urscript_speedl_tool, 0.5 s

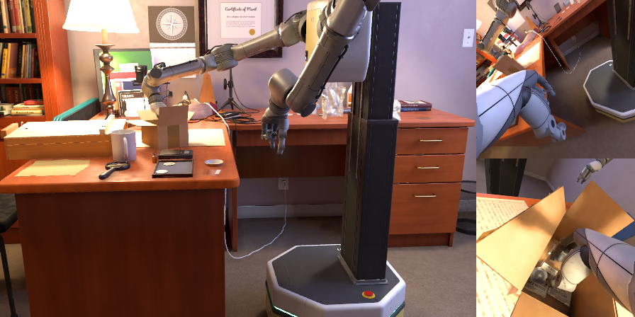R -300 393 1893, -2 100 3, 56 4 -83, 45, tips 13 20 135, 25 81 136, 6 81 136, -11 81 132. L 118 325 1378, 0 100 0, 24 0 -97, 42, tips 13 -11 130, 16 -91 130, 7 -47 80, -11 -43 71. Camera 1186, 0 25 97, 100 0 0

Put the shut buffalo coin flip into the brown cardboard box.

speedl(in_tool([-0.001, 0.015, -0.005, -0.03, 0.00, 0.00]), a=5) # right
rq_move(102) # right
set_thumb([0.000, -0.009, -0.002]) # right
set_index([0.000, 0.010, 0.000]) # right
set_middle([0.000, 0.010, 0.000]) # right
set_ring([0.000, 0.010, 0.000]) # right
speedl(in_tool([0.000, 0.000, 0.000, 0.00, 0.00, 0.00]), a=5) # left
rq_move(155) # left
set_thumb([0.001, -0.002, 0.000]) # left
set_index([0.000, 0.002, 0.000]) # left
set_middle([0.000, 0.000, 0.000]) # left
set_ring([0.000, 0.000, 0.000]) # left
